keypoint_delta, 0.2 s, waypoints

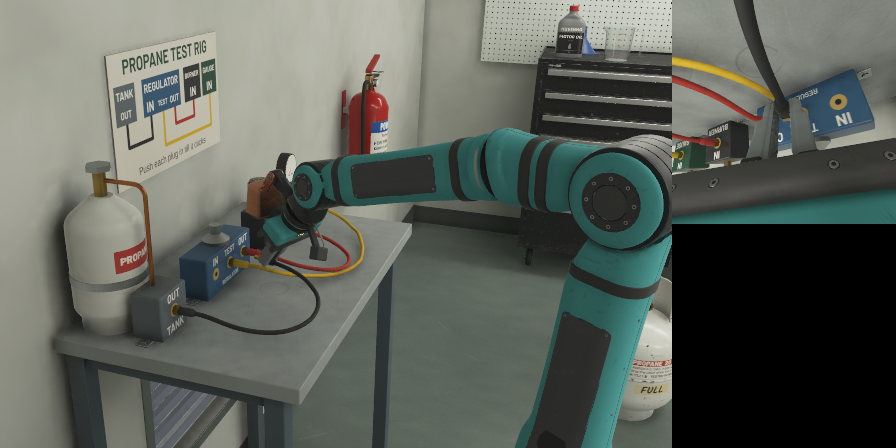R -121 570 1280, -46 80 39, -65 1 -76, 13. Camera 1499, 1 36 93, 100 -1 0

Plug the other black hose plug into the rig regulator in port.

R479518491456493460483492474
